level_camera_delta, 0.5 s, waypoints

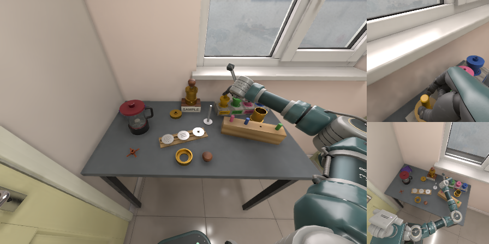R 253 379 632, -34 74 58, 85 -2 53, 8, tips 16 30 124, 16 63 125, 7 44 64, -10 42 57, -22 41 52. Base. Head -13 44. Camera 516, 0 70 72, 100 0 0

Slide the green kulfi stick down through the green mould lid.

R520460470500500500507t499495500i499505500m499500509r500499506l501499505 B500500501
